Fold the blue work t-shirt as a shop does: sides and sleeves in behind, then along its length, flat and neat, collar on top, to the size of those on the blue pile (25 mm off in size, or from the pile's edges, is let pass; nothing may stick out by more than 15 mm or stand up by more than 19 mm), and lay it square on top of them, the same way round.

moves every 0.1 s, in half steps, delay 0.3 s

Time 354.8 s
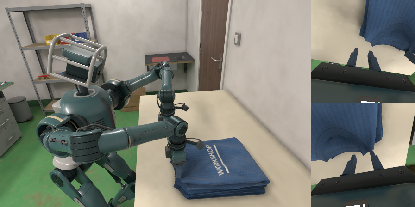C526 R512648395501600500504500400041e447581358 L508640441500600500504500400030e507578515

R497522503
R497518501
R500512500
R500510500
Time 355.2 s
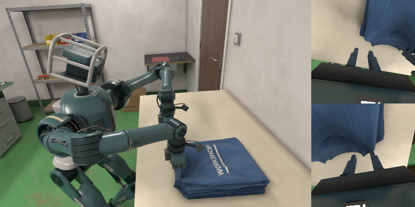C526 R511652395500600500504500400041e447582357 L508640441500600500505500400030e507578515

R500510500
R500510500
R500508500
R500506500
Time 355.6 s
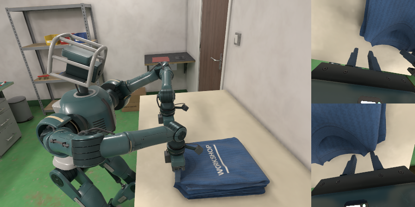C526 R511654395501600500504500400041e447584357 L508640441500600500505500400030e507578515

hold
hold
hold
R500502500
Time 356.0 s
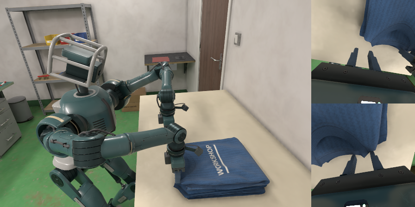C526 R511656395501600500504500400041e448584357 L508640441500600500505500400030e507578515

R500504500
R498506499
R498506499
R500504500
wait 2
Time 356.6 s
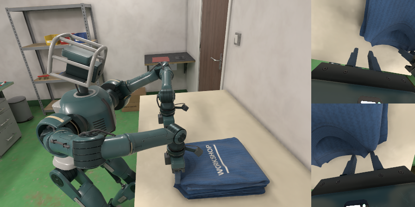C526 R511657395501600500504500400041e448585357 L508640441500600500504500400030e507578515

hold
R500502500499500502493
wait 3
R500502500500500500495
hold
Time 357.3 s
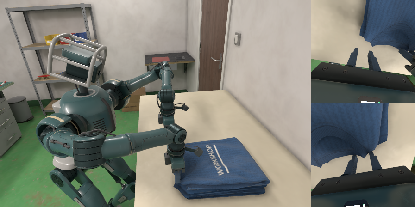C526 R511657395500600500504500400034e448585357 L508640441500600500504500400030e507578515

hold
hold
R499502497500500500495
hold
R500502500
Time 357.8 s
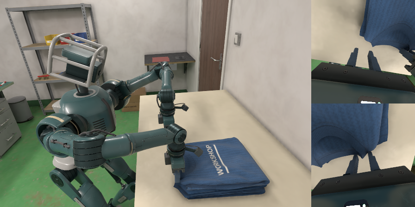C526 R511657395500600500504500400030e448585357 L508640441500600500504500400030e507578515

R500502500
R500502500500500500494
hold
hold
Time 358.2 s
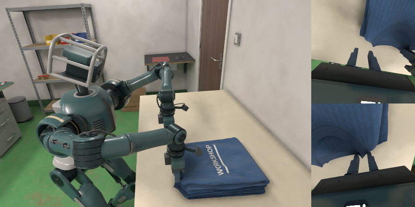C526 R511657395500600500504500400025e448585357 L508640441500600500504500400030e507578515

hold
R500502500500500500495
hold
hold
hold
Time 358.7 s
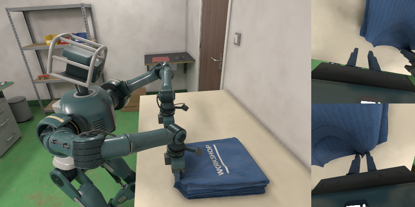C526 R511657395501600500504500400014e448585357 L508640441500600500505500400030e507578515

R500500500499500502495
hold
hold
hold
R501500498500500500497
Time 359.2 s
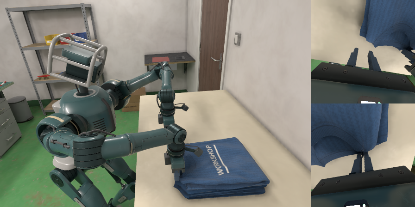C526 R511657395500600500504500400009e448585357 L508640441500600500505500400030e507578515

hold
R500500500500500500504
hold
R500500500500500500495
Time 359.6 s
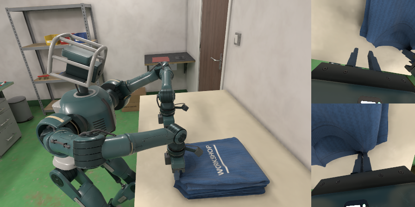C526 R511657395500600500504500400004e448585357 L508640441500600500504500400030e507578515

hold
hold
hold
hold
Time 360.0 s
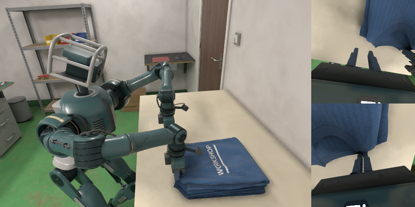C526 R511657395500600500504500400003e448585357 L508640441500600500505500400030e507578515

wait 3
R499496502
R498492504
R499492506
R501496509
R502500512
R502500512
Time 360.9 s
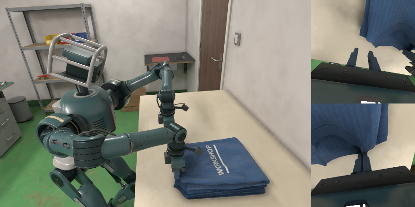C526 R511656395500600500504500400003e448585357 L508640441500600500504500400030e507578515

R502500512
R500500511
R500500511
R500500511
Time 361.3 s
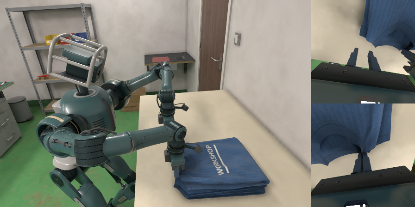C526 R511655398500600500504500400003e449584358 L508640441500600500505500400030e507578515

R502500512
R502500512
R501500509
R501500509
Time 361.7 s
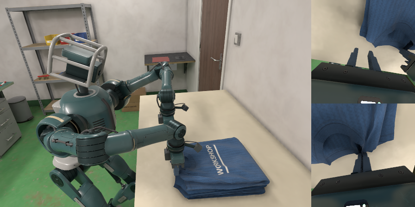C526 R511655400500600500504500400003e449584359 L508640441500600500505500400030e507578515

hold
hold
hold
hold
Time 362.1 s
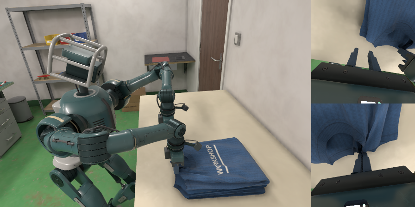C526 R511655402500600500504500400003e450584360 L508640441500600500504500400030e507578515

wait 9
R500500500500500500510
R500500500500500500505
R500500500500500500504
R500500500500500500497
R500500500500500500506
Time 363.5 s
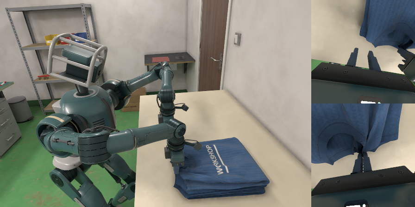C526 R511655402500600500504500400009e450584360 L508640441500600500505500400030e507578515

hold
hold
hold
R497500501500500500503
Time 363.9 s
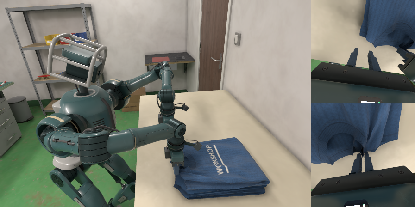C526 R511655402500600500504500400011e450584360 L508640441500600500505500400030e507578515

R491498501
R484496497501500498503e488486493
R480494496e483486488
R478494495500500500504
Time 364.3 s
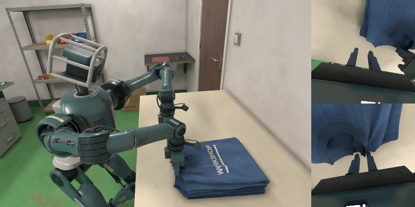C526 R511655402500600500504500400021e450584360 L508640441500600500504500400030e507578515

R488490488
R497486481500500500504
R501484477
R502484475500500500504
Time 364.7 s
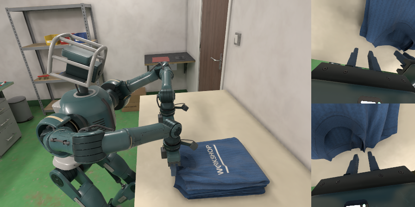C526 R507654401501600500504500400028e447582358 L508640441500600500504500400030e507578515

R502482475
R501484477
R500490485
hold
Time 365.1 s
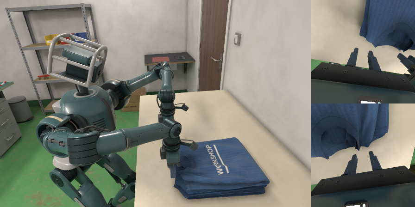C526 R507651397501600500504500400036e445581356 L508640441500600500504500400030e507578515

hold
hold
R511500496499500502496 L503512499500500500497
R518500493499500502492 L507526499
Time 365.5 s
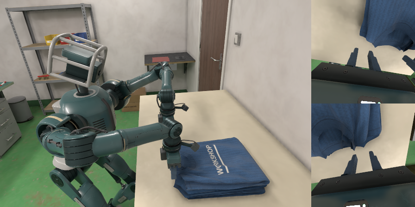C526 R507649393501600500504500400036e443581355 L508640441500600500505500400030e507578515

R524500491 L509534499
R522500490500500500488 L509532499500500500497
R522500490 L509532499
R521504492 L511534500e503510497
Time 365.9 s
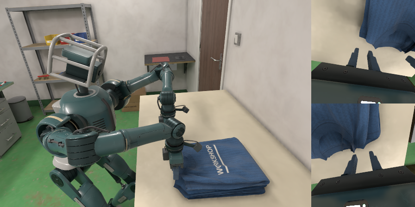C526 R510649393500600500504500400036e445581356 L509643441500600500505500400027e507579515

R516510494 L509530499
R510514498 L504524500
R504516500 L503518499
R502514501 L502514501
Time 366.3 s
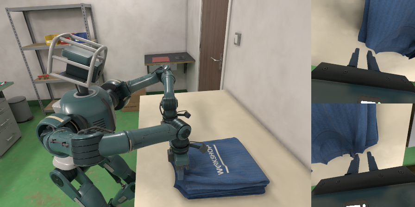C526 R514649391500600500504500400024e447583357 L511650441500600500505500400024e508582514

R500514500 L500512500
R500514500 L500512500
R500514500 L500512500
R500512500 L500512500
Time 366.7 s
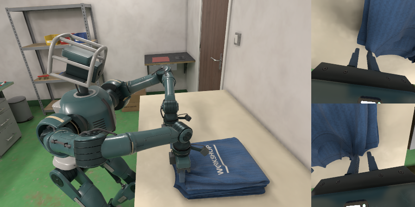C526 R515653391500600500504500400024e448585358 L512654441500600500505500400024e509584514

R500512500 L500512500
R500512500 L500510500
R500508500 L500506500
hold
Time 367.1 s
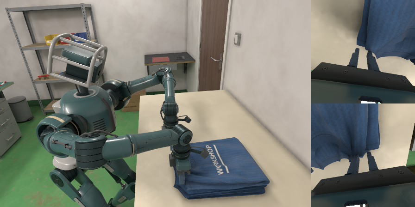C526 R515655391500600500504500400024e449586358 L512656441500600500505500400024e509585513

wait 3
R500502500500500500497 L500500500500500500497
R500500500500500500494e499492502 L500500500500500500494
hold
hold
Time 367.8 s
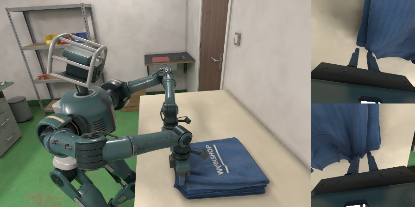C526 R515656391500600500504500400024e449587358 L512657441500600500505500400024e510586513

hold
R500500500500500500496 L500500500500500500497
L503500499
R500500500500500500496 L503500499500500500496
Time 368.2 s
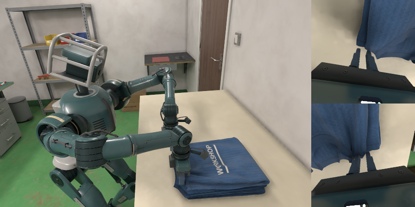C526 R515656391500600500504500400018e449586358 L512657441500600500505500400018e510586513

hold
hold
hold
R503500499500500500497
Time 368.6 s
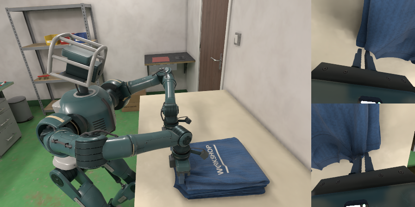C526 R515656391500600500504500400011e449586358 L512657441500600500505500400011e510586513

hold
R500502500500500500503 L500500500500500500503
hold
R500500500500500500497 L501500498500500500495
hold
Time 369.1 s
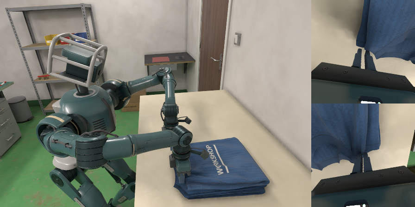C526 R515656391500600500504500400007e449586358 L512657441500600500505500400011e510586513

hold
R500500500500500500504
R500500500500500500495 L500500500500500500495
hold
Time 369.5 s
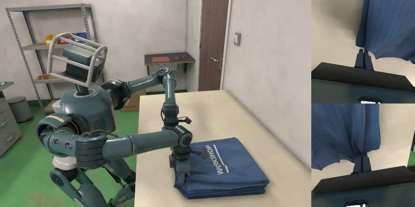C526 R515656391500600500504500400003e449586358 L512657440500600500505500400003e510586513

hold
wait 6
L496488500500500500515
L491478501500500500519
L492478499
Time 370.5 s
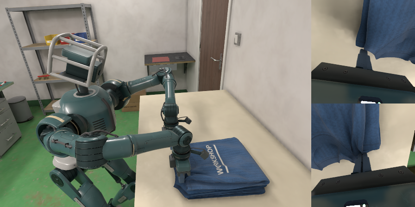C526 R515656391500600500504500400002e449586358 L512657440500600500505500400000e510586513

L497486497500500500510
L500488496
L500488496500500500503
L500488496
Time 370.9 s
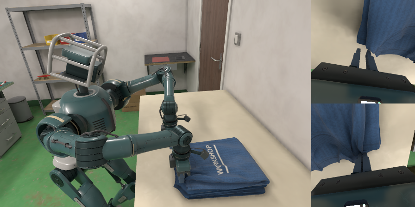C526 R515656391500600500504500400002e449586358 L511654440501600500505500400019e509584513

L500490496
L499494497
hold
L500500500
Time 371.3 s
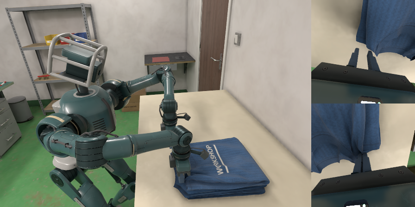C526 R515656391500600500504500400002e449586358 L511652439500600500505500400026e509583513

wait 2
L496496489500500500504
L492494477500500500508
L490492472
L491494475
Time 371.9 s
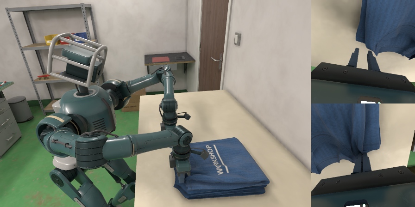C526 R515656391500600500504500400002e449586358 L511651439500600500505500400026e509583513

L496498474
L502504475500500500504
L504510476
L505510478
